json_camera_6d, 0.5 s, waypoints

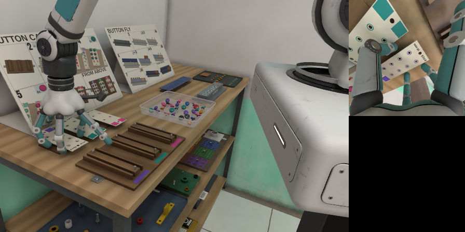R -292 65 697, -8 91 41, -45 33 -83, 76, tips 0 -46 146, 113 -37 129, 27 37 146, -27 37 146, -111 -36 131. Base. Camera 393, 8 -91 -41
{"arm": {"position": [-0.292, 0.065, 0.697], "rotation": [0.891, 0.251, -0.377, -0.445, 0.330, -0.832], "gripper": 0.076, "thumb": [0.000, -0.046, 0.146], "index": [0.113, -0.037, 0.129], "middle": [0.027, 0.037, 0.146], "ring": [-0.027, 0.037, 0.146], "little": [-0.111, -0.036, 0.131]}, "base": [0.000, 0.000, 0.000]}

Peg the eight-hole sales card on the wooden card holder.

{"arm": {"position": [-0.292, 0.066, 0.697], "rotation": [0.892, 0.251, -0.377, -0.445, 0.330, -0.832], "gripper": 0.063, "thumb": [0.000, -0.039, 0.146], "index": [0.114, -0.037, 0.128], "middle": [0.022, 0.031, 0.146], "ring": [-0.022, 0.031, 0.146], "little": [-0.113, -0.036, 0.129]}, "base": [0.000, 0.000, 0.000]}
